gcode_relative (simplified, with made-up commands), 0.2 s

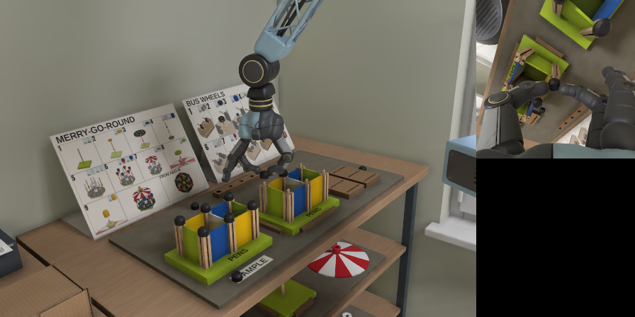R 641 357 149, 0 0 -100, 61 79 0, 16, tips 0 -23 160, 30 94 176, 0 16 160, -30 102 174. Camera -377 848 627, 86 -36 -36, -40 -91 -5

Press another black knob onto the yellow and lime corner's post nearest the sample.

G91 G1 X0.1 Y0.1 Z-2.1 A0.0 B0.0 C0.0 S1.1
